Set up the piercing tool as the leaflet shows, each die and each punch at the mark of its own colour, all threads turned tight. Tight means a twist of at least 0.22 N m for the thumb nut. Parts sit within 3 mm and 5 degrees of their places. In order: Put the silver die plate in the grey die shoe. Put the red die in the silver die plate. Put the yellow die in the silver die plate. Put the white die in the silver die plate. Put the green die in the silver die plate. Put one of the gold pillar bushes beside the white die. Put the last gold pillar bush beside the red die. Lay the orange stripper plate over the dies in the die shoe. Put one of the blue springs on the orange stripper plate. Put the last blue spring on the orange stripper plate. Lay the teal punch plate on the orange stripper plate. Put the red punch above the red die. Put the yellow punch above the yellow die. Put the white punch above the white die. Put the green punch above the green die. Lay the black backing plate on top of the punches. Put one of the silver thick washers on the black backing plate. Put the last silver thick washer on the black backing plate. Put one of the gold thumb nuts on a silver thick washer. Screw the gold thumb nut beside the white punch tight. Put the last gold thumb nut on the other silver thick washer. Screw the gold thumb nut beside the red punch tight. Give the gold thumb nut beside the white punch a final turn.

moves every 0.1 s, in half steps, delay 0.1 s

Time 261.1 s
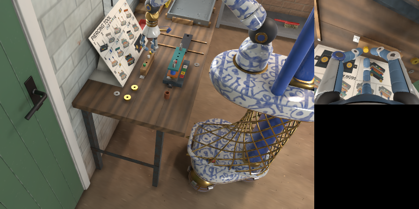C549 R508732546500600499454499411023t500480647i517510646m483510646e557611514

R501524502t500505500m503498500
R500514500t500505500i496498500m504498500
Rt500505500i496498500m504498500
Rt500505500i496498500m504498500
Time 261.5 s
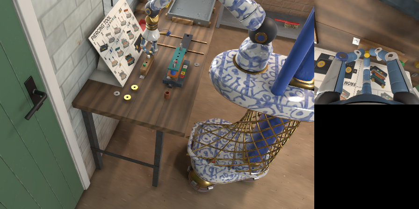C549 R508736547500600499454499411013t500487647i513508647m487508646e555614515

Rt500501500i499499500m501499500
Rt500505497i494496496m506496496
R502498499t500509495i489493493m511493493
R502484499t500511494i486492492m513492492
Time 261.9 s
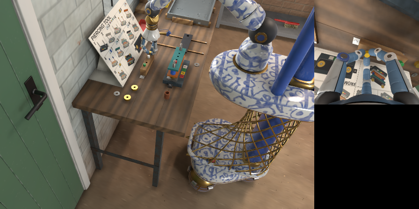C549 R508736547500600499454499411011t500488647i512507647m488507646e555614515

R500466500
R500454500m512493493
R502448499
R505446496
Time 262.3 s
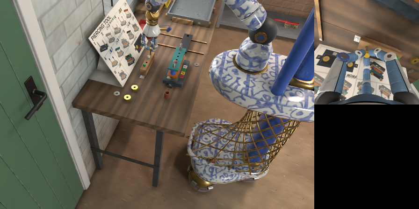C549 R508728546500600499454499411009t500489646i511507646m488507646e558610514

R513446490
R535450470502500499500
R557456450
R570460440e551438457
